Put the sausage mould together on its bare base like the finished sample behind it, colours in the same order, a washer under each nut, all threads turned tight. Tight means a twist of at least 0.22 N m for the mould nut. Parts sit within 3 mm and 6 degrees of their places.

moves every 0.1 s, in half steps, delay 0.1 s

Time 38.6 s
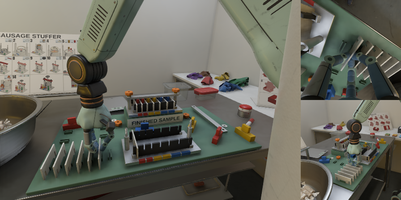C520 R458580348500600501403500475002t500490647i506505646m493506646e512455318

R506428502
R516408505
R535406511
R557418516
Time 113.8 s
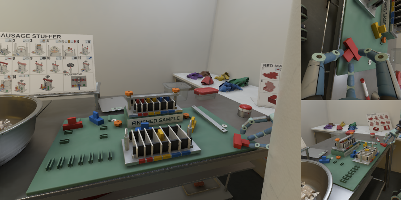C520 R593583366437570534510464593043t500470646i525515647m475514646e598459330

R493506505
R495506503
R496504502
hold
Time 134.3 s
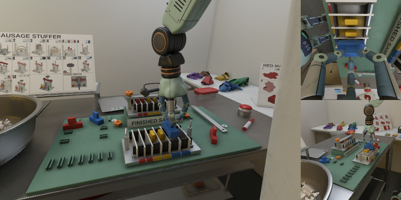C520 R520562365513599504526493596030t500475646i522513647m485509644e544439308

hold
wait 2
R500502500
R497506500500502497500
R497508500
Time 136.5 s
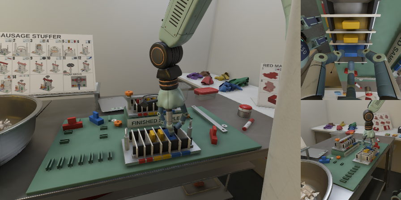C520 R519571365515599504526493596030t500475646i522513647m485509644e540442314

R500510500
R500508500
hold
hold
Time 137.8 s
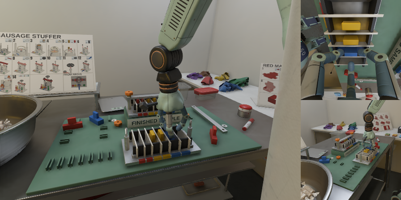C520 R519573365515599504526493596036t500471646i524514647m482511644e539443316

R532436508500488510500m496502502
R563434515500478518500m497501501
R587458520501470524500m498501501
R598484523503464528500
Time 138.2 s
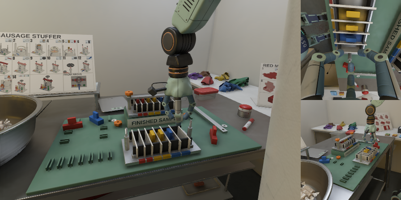C520 R526560367507600505518494598040t500471646i524514647m477514646e547438305

R599498527506462531500
R599502527509462530500
R596516525508464528500
R586540524511468524500
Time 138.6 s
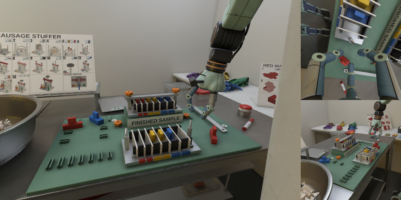C520 R548558373482598507493491599041t500471646i524514647m476514647e553437304

R564556519510476519500
R536558509506488508500
R512544502
R501520498501498498500
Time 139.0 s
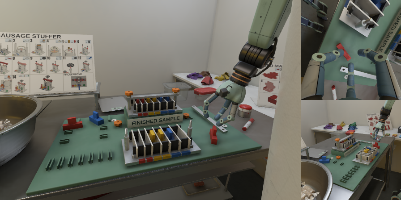C520 R562568376467594509478483596041t500471646i524514647m476514647e561442319

hold
hold
hold
hold
R500510503
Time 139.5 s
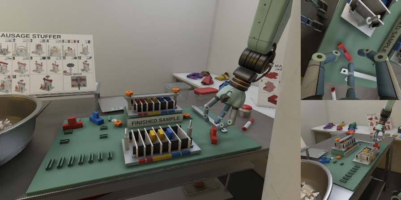C520 R562571376467594509477483596041t500471646i524514647m476514647e561443321

R501520506
R498524506
R495522503
R496514502
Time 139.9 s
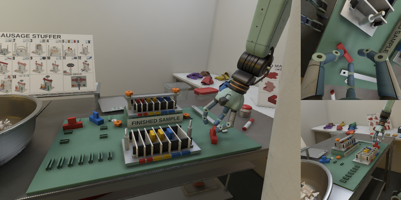C520 R562575377467594509477483596041t500471646i524514647m476514647e562445324

hold
hold
Rt500504500i496498500m504498500
hold
Rt500504500
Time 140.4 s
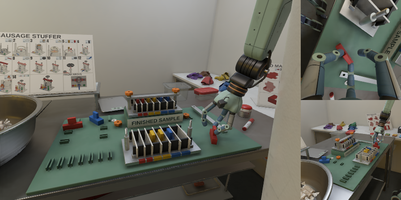C520 R561576377467594509477483596039t500472646i524514647m476514647e562446325

Rt500501499i498498498m503497498
Rt500504498i495497497m507495496
Rm506495497
Rt500506498i496498499
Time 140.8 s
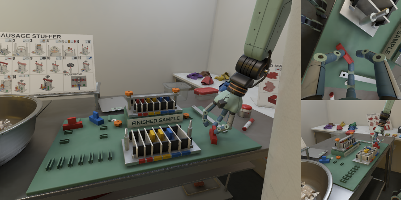C520 R561576377467594509477483596033t500474646i519511645m479513646e562445325

hold
Rm504494498
hold
R501494498
R505472497
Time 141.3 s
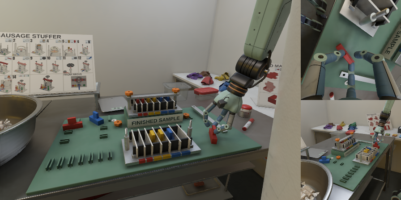C520 R561576377467594509477483596029t500475646i515509644m480513646e562445325

R508444494
R501420486500496500500
R485408480500490500500
R455420476500484500500
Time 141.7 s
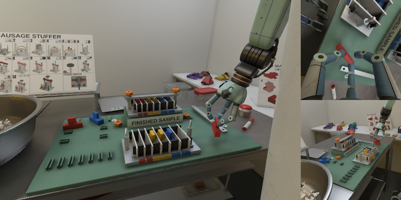C520 R562565376467594509476482596029t500475646i515509644m480513646e560441316

R428436475498480499500m504493498
R411458473498478499500
R401476476500478500500
R398490476500478500500
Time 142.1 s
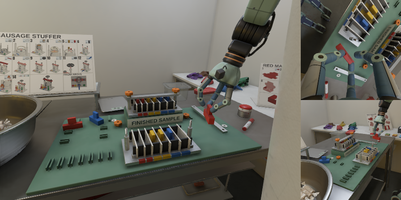C520 R548550370467594504463483591029t500475646i515509644m479513646e553436300

R394496478499478502500
R394502478499478502500
R396506479500478503500
R393512479500478503500
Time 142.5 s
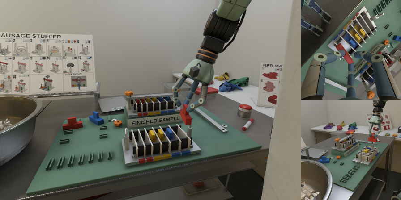C520 R525549365468595499448484584029t500475646i515509644m479513646e552436297

R396518479499480504500
R400528480499482504500
R411538482500484503500
R438544488500490503500m504493498
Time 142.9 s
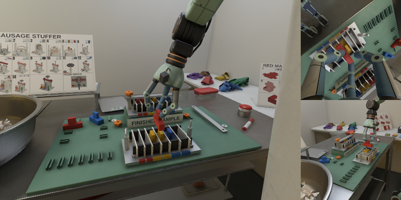C520 R502553360467594493436483575029t500475646i515509644m479513646e548437302

R462544492
R483528496499498502500
hold
hold
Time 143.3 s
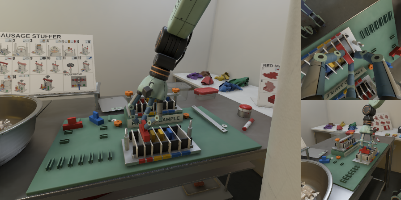C520 R492561358467594492433483572030t500475646i515509644m479513646e543440309

hold
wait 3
R502502501
R505506504499500502500
R505508504
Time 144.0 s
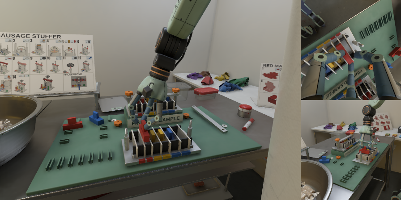C520 R492561358467594491433483572030t500475646i515509644m479513646e543440309

R503510503
R500510500
R500510500
R500510500
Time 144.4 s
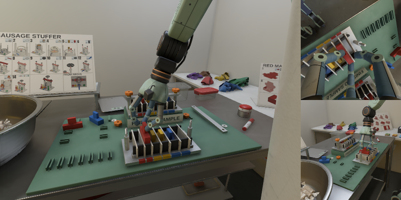C520 R493563358466594491433483572030t500475646i515509644m479513646e542440311

R500510500
R500510500
R500510500
R500510500
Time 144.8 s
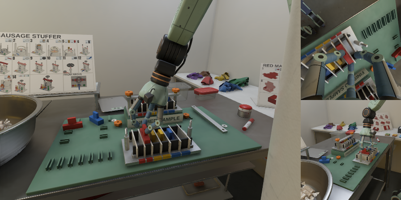C520 R493566358466594491433483572030t500475646i515509644m479513646e542441313

R500510500
R500510500
R500510500
R500512500
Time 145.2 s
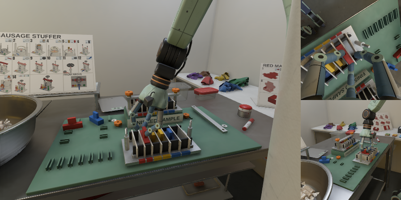C520 R493568358466594491433483572030t500475646i515509644m479513646e541442314

R500512500
R500510500
R500510500
R501510498
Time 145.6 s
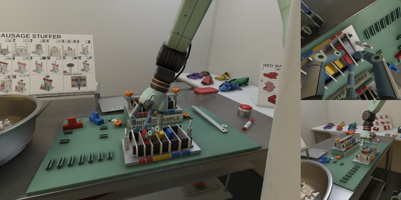C520 R493570358466594491433483572030t500475646i515509644m479513646e540443316

R501510498
R500508500
hold
hold
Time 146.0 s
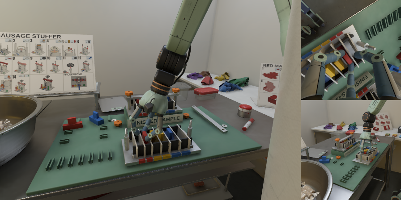C520 R493573358466594491433483572030t500475646i515509644m479513646e539443318

Rt500504499m503495498
Rt500501500m501498500
Rt500499500i501501500m499501500
Rt500498500i502501500m498501500
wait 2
R500496500
R500474500
R493452502502500501500i502501500m499500500
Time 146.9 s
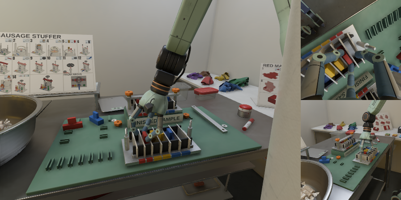C520 R493572358466594491433483572034t500472646i517510644m477514646e539443317

R471442513510494500500t500501500i504502501
R445446522517488498500t500500501i505503502
R424466533523484498500i505503502
R411486539527482496500t500499500
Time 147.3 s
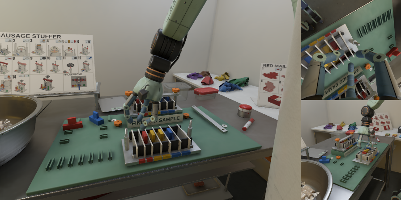C520 R487561361467594496430478568037t500473646i520512645m476514647e541440311

R406496539527480496500i503501501
R406498539529480496500i502501501
R409500539529480496500
R407500538528480494500
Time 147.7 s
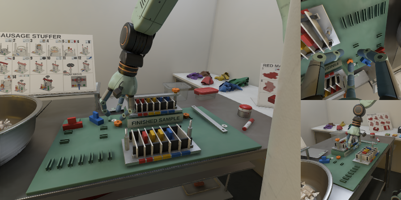C520 R467559370470595511420469551040t500472647i524514646m476514647e533444314

R407502538529482493500
R409502539529482493500
R407500540528480492500
R409500539526482490500
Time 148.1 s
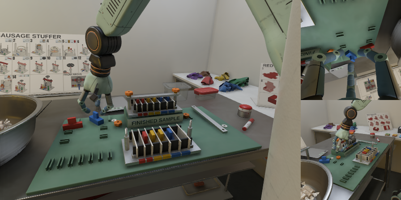C520 R446559378473593527412465531041t500472646i525514647m476514647e520450318

R409502539527482489500
R411506539527482489500
R418526537526484490500
R433546528520488491500
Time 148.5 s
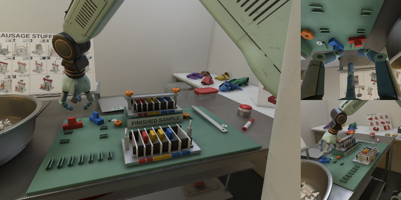C520 R426559387476588541406469512041t500472646i525514647m476514647e506461322

R459552518514492493500
R484546507
R497528503
hold
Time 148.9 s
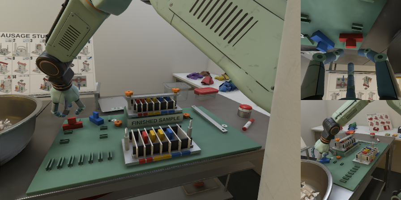C520 R416569391478585548404473503041t500472646i525514647m476514647e496471324

hold
hold
hold
R499512504
R497524510
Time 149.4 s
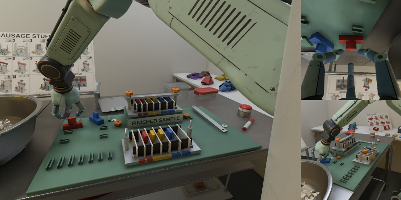C520 R416570392478585548404473503041t500472646i525514647m476514647e496472325

R494528513
R494524513
R496514507
hold
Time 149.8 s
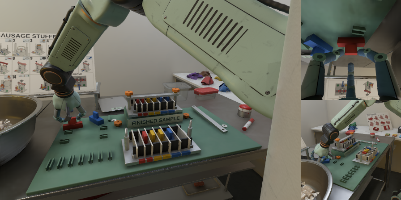C520 R415576394478585548404473503041t500472646i525514647m476514647e493476327

hold
R500500500t500505500i496498500m504498500
hold
Rt500501499i498499499m502499499
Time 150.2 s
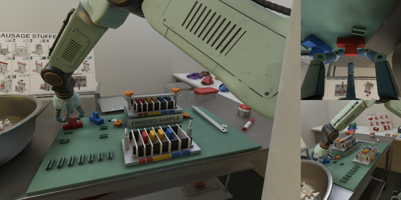C520 R415576394478585548404473503037t500474647i523514647m477513647e493477327

Rt500503498i494496497m505497498
Rt500504498i493495497m505497498
Rt500505498m505497498
Rt500505499
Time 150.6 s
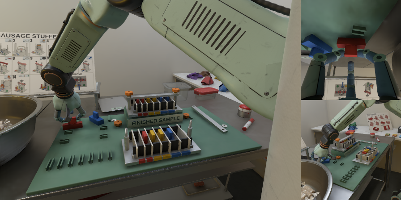C520 R415576394478585548404473503031t500474646i520513646m482510645e493477327

Ri496494498
R500496500t500505499
R500474500
R503446500
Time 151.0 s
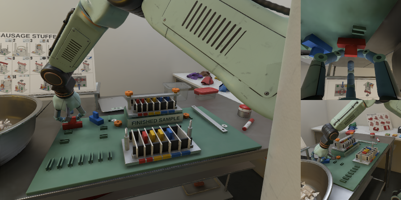C520 R415575395478585548404473503030t500475646i520513646m484509644e493476327

R508418496497504500500
R516402493496510499500
R532400483492522501500
R553414473486536501500i497493498
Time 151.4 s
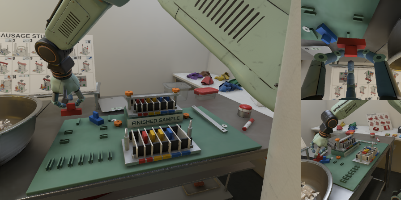C520 R418557393480586547404473508029t500475646i520513646m484509644e498468324

R573446464483548499500
R584480460483556499500
R590496457483562499500
R590500457487562497500
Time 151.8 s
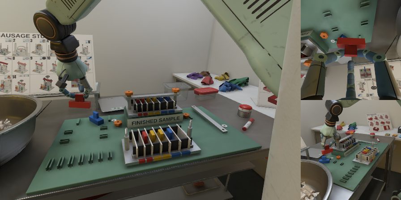C520 R434547385496591541414475546030t500474646i521513646m484509644e507458319

R591502455491564495500
R591502455492564494500
R588502459496562492500
R591502458499564492500
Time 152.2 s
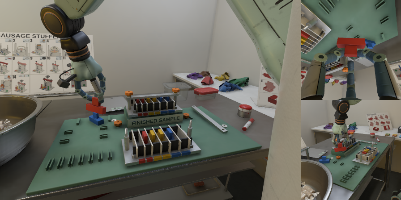C520 R454547375516593532444482581030t500474646i521513646m484509644e513453316

R590502457502562488500
R590502457506562487500
R590504457509562486500
R587510457511560486500
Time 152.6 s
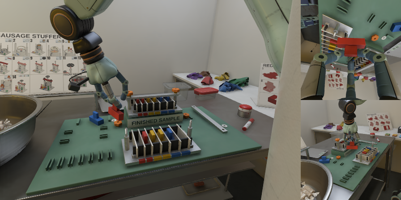C520 R475547365536591522486482597030t500474646i521513646m484509644e518449313

R576534464511552486500
R562556471510540488500
R535560482506524492500
R514548493503510497500
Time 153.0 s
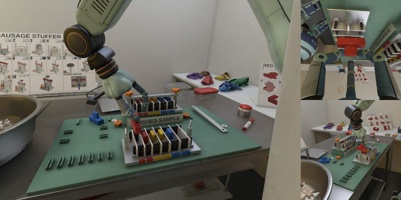C520 R490556358550585515517474595030t500474646i521513646m484509644e520448313

R503528500
hold
R500500500500500500500
hold
hold
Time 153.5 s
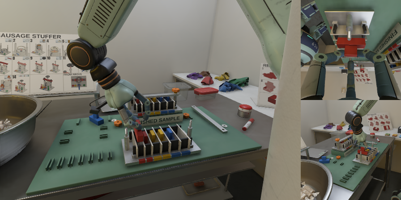C520 R491561357551585514519473594030t500474646i521513646m484509644e517450315

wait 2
R498502499
R498504499497498500500
R500506497496498499500
R500506497496500499500
R498508499496500499500
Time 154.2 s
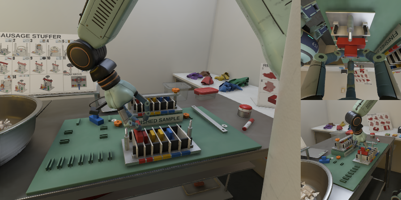C520 R491561357551585513518475595030t500474646i521513646m484509644e516451316

R500510500
R501510498
R501510498
R500510500
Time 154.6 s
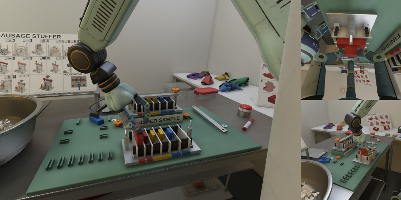C520 R491563357551585511518476595030t500474646i521513646m484509644e515452316

R500510500
R500510500
R500510500
R500510500
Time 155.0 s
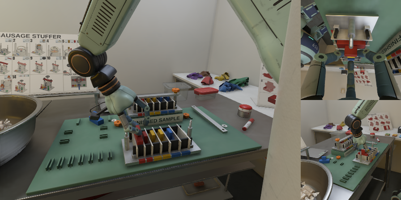C520 R491566357552585511518476595030t500474646i521513646m484509644e514453317

R500510500
R500512500
R500510500
R500510500
